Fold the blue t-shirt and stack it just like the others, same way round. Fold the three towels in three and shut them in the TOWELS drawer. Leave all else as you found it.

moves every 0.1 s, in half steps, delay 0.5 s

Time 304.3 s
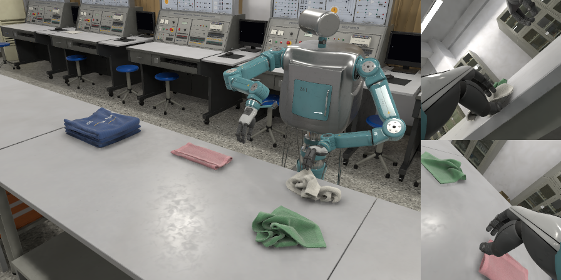C525 R537662604495600493440491421030t515524624i521569626m504569625e527619695 L602689588456564437537577553022t516474624i521437625m504437625e700655614

Lt499495500i500505500m500505500
Lt500495500i500505500m500505500
Lt500495500i500506500m500505500
Lt500495500i500506499m500505500
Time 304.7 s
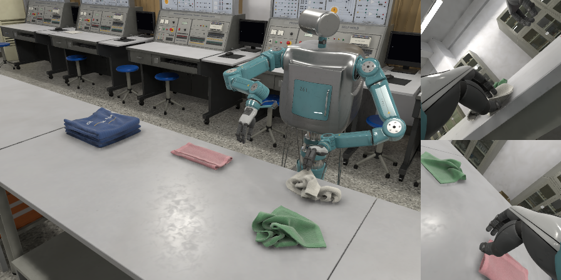C525 R537662604495600493440491421030t515524624i521569626m504569625e527619695 L603689588456564437537577553011t516469624i521443625m504443625e701655614

Lt500494500i500506499m500506500
Lt500493499
Lt501488496i499509497m500505497
Lt503473489i498517492m501510494
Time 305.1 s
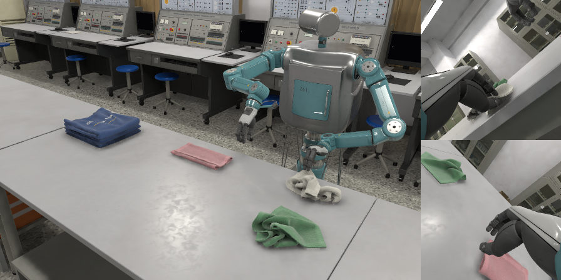C525 R537662604495600493440491421030t515524624i521569626m504569625e527619695 L603689588456564437537576553002t515465625i521447626m504448626e701655614

Lt505462482i497524488m501513492
Lt505461481i497525487m501514492
hold
hold
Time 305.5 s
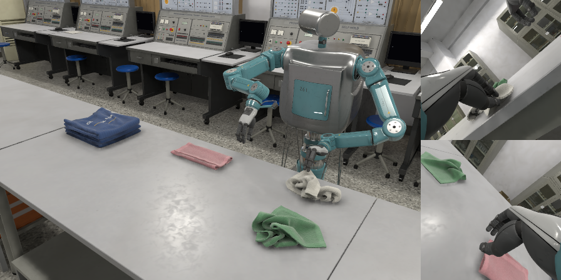C525 R537662604495600493440491421030t515524624i521569626m504569625e527619695 L603689588456564437537577553000t515464625i521450625m504451626e701655614

R499500504499500497500t500498500i500503500m500503500 L501492498503500499500
R498498506497498497500t500492500i500508500m500508500 L499482496505500498500
R499498508497498497500t500487500i500513500m500514500 L498476495506500496500
R499498508498498495500t500487500i500512500m500512500 L499476496506500496500
R499496508498498495500m500508500 L499474496506500496500
R499496510498498495500t500496500 L497470497506500494500e500482483
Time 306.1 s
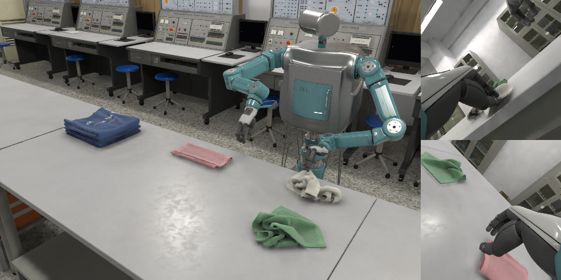C525 R537662604495600493440491421030t515524624i521569626m504569625e527620696 L603689588456565437537576553000t515464625i521451625m505451626e701655614

R500496513496498494500 L497466497508500494500e498480480
R498498512496498494500 L498464495508500494500
R499498515496498494500 L496460494511500493500
R500496517494498494500 L496454492511500493500
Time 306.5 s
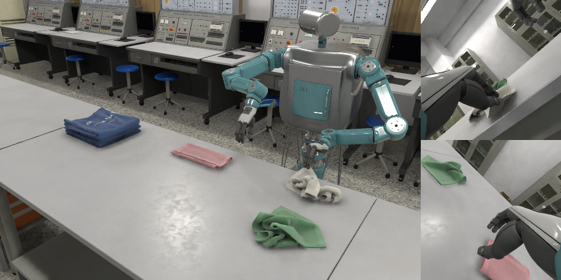C525 R536661606498600491441492420058t515510625i521583626m504583625e525620699 L602684587458569441539572557000t515464625i521451625m505451626e702652612

R500494519494496492500 L498450495511500491500
R502494520494496492500 L496446494511500491500
R501496522493496489500 L494440492513498492500e484468473
R502496524492498487500 L494434492514498490500e479462469
